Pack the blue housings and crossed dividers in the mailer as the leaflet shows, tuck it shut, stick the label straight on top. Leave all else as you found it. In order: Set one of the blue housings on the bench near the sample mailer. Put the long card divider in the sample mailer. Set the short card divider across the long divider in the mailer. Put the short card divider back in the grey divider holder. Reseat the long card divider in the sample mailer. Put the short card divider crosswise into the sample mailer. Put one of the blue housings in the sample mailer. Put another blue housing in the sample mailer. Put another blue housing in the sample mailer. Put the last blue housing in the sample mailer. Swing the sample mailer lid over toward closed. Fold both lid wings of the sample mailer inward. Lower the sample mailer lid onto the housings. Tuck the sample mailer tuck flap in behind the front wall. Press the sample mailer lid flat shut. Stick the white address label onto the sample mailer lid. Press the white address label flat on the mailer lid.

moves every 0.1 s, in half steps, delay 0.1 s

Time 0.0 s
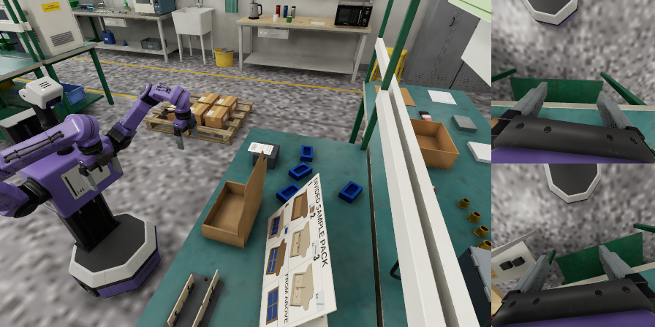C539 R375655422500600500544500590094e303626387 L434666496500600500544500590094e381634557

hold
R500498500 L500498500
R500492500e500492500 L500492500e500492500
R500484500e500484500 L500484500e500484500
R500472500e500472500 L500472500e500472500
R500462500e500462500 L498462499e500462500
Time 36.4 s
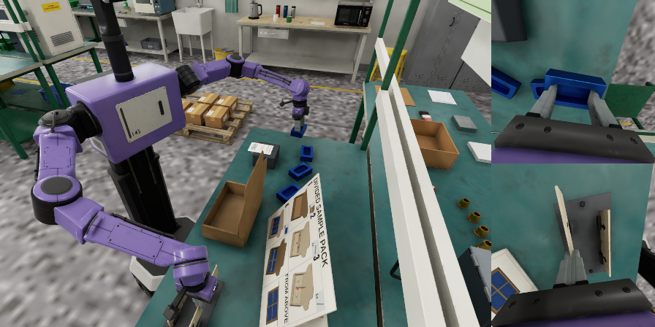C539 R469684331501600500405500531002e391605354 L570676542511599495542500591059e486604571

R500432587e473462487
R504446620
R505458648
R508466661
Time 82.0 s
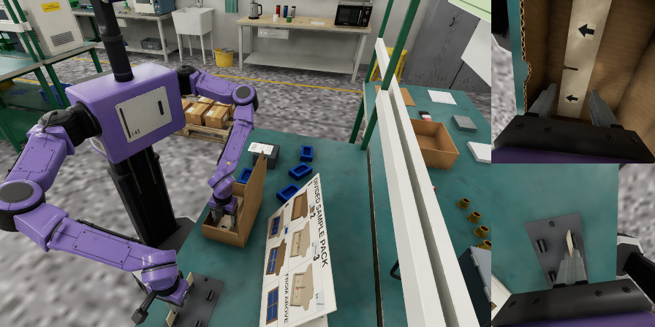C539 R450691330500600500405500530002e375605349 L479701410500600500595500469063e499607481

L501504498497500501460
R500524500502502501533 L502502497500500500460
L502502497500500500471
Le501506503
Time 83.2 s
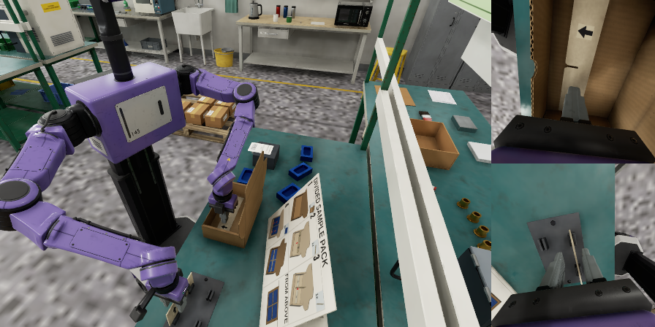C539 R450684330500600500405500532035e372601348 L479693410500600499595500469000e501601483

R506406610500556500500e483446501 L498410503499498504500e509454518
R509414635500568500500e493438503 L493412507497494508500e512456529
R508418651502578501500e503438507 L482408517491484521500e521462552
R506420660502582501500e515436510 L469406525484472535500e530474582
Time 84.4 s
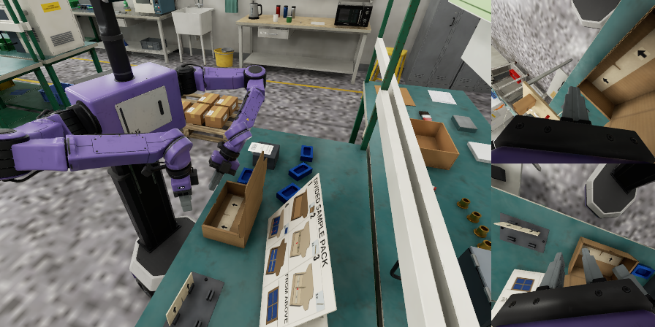C539 R455646393501600499489501599035e383568358 L467660418449575458581558506000e509603524

R506430650502576501500e556412583 L489464509465442578500
R506438631502566501500 L494464508465442578500
R505454602502552501500 L499466504465442578500
R504468570502536501500 L502466504466442576500
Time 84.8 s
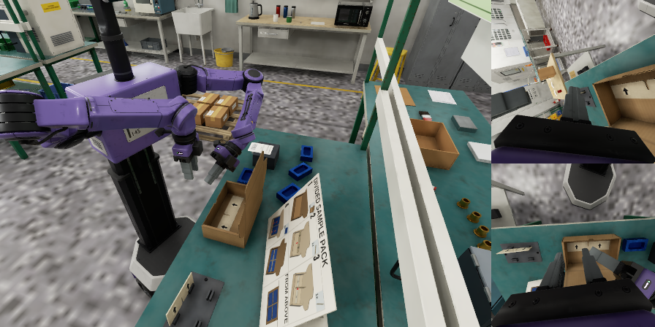C539 R456635415500600499527501596035e390556370 L465654420441543431549586511000e505614540

R500482540 L507470504468444570500
R499492519503510499500 L509474504472450563500
L511484505478460551500
L509490504484472535500
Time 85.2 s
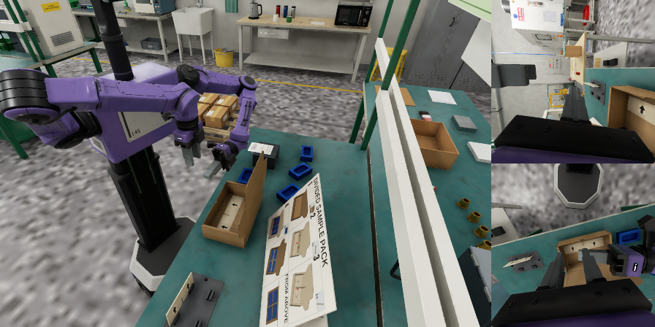C539 R456632422500600500538500592035e392553374 L465649420453510412513599505000e496626551

L508496503490482522500
hold
hold
hold
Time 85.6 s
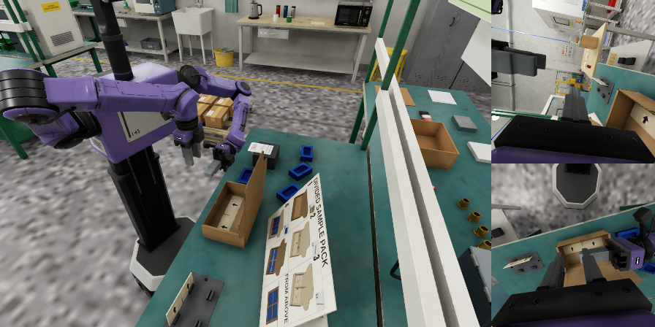C539 R456632422500600500539500592035e392553374 L466648421461500408500600500000e493631553

hold
hold
R492498483 L497506498505508489540
R485498461 L494512494510516478540
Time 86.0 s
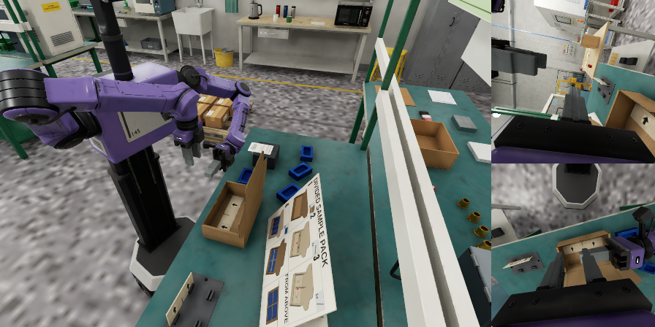C539 R456632422500600500539500592035e391553374 L466648421461500408500600500000e493631553

R473498429e448516459 L492520490518528462540
R462500402e428524445 L492528487524538449533e559426443
R451500379e409532438 L493536486529546438500
R445502365e399538438 L497544486534550431500
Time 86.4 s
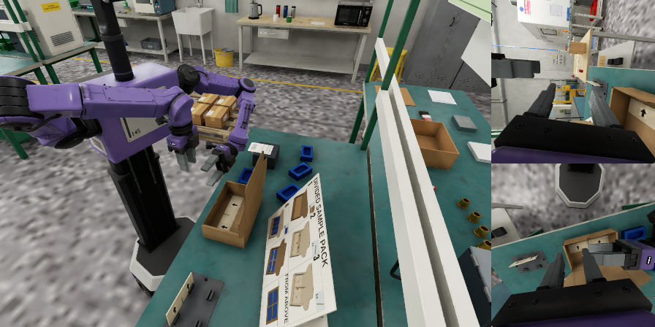C539 R451632410500600500538500592035e382555367 L465651419448518416523597507064e500621546

R446500371e401538446 L501548488535552425500
R451500386e412536459 L503550488536554423500
R462500412e434528473 L509550487536554423500
R473500439e456522483 L514550486536554423500
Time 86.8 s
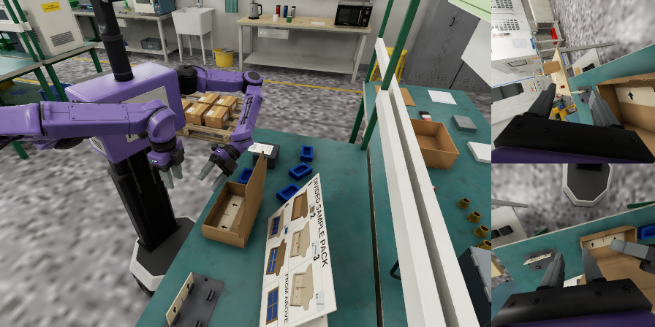C539 R444632392500600501539499592035e368561359 L464659417441553439559580511064e508609531

R485500464 L523552487536554423500
L530554484536554423500
L538558482536554423500
L545560479534554424500e479444361
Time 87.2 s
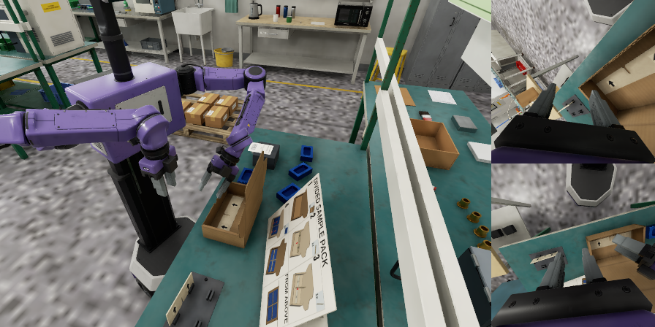C539 R442632387500600500539500592035e365563358 L468667414454582466587549502064e509598512

L552562479534554424500e470458365
L556562477533554426500
L553564478530548433500
L545566479526540443500
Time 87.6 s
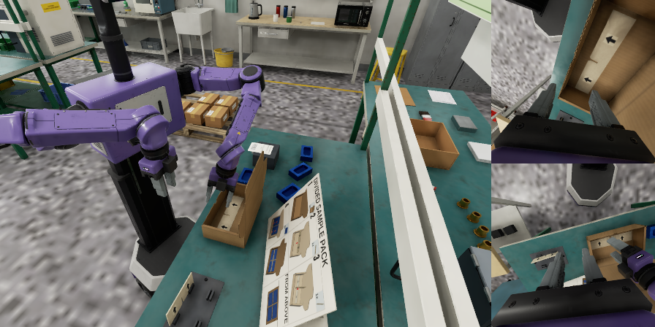C539 R442632387500600500539500592035e365563358 L476677411484598491597515481064e505592492

L530572487518528462500
L516576494e479532452
L506580499e488546471
L500580500e494550484
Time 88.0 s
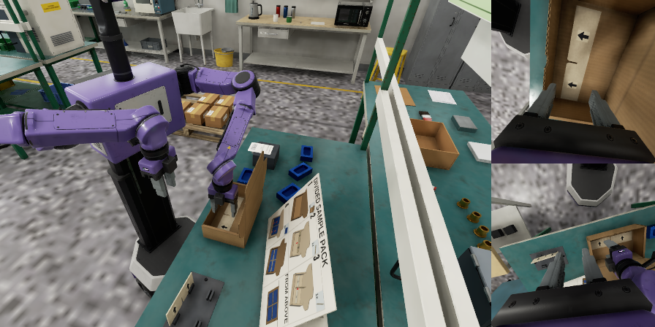C539 R442632387500600500539500592035e365563358 L480687409500600500596500470064e500595482

L499576502e494544484
L497568501e493544488
L497552501
L500540500
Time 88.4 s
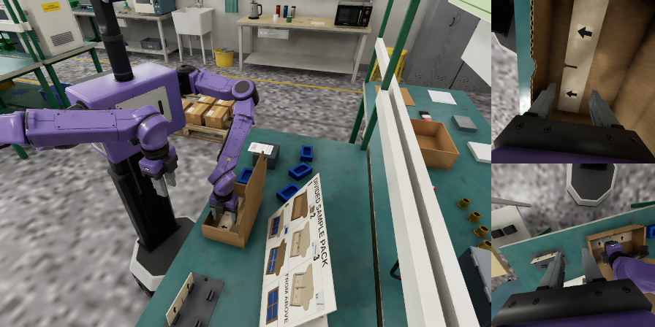C539 R442632387500600500539500592035e365563358 L480698409500600500595500470064e499602480

L499530502
L500524500
hold
L500510500
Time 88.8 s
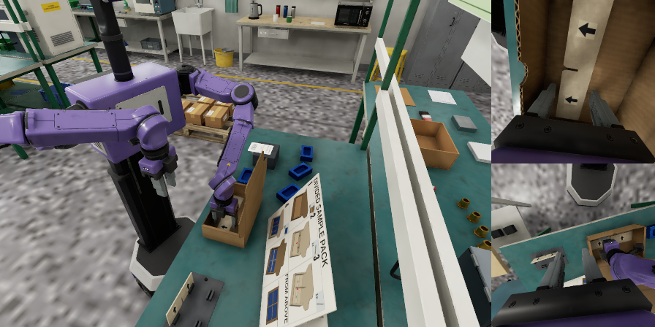C539 R442632387500600500539500592035e365563358 L480702410500600500595500470064e499604479

hold
L500502500
hold
L500502500500500500476
